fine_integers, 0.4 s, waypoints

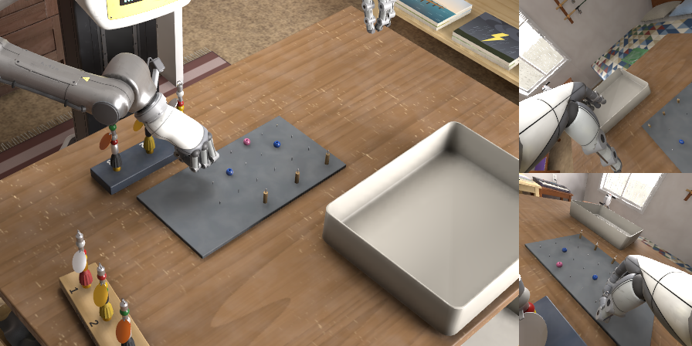R 625 -175 44, -7 20 -98, 89 45 2, 1, tips 18 38 122, 19 62 124, 7 47 75, -11 44 66. L 678 134 323, 0 0 -100, -100 0 0, 104, tips 9 10 133, 25 -112 135, 6 -113 135, -11 -113 131. Camera 1686 -809 1203, -58 43 -69, 56 83 5
62517,-17482,4366,-15540,-25290,-1939,51,1757,3781,12217,1898,6197,12372,705,4708,7473,-1102,4427,6585,67820,13447,32309,22210,-22210,-49,10370,876,996,13307,2488,-11246,13485,650,-11256,13531,-1132,-11319,13130

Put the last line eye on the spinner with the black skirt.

60495,-20727,12643,-17415,-24163,-2109,0,1753,4158,12118,1924,5914,12216,700,4703,7400,-1100,4420,6579,67783,13515,32294,22217,-22205,-23,10370,876,996,13307,2488,-11246,13485,650,-11256,13531,-1132,-11319,13130
